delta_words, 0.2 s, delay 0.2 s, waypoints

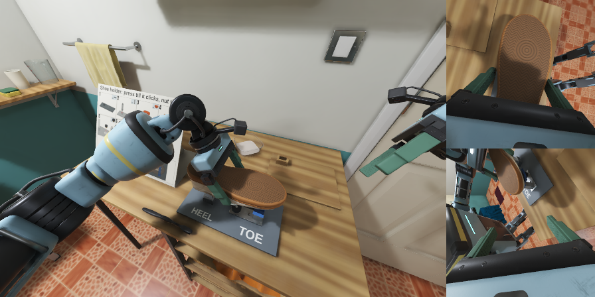R 288 218 204, -69 69 -22, 51 68 53, 105. L 26 326 256, 48 86 -20, -39 1 -92, 100. Base. Camera 465, 0 64 77, 100 0 0

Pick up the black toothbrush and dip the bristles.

R left 5 near 1 tipleft 1 close 40 L left 2 up 4 away 1 tipnear 1 tipleft 1 open 9 B500500500
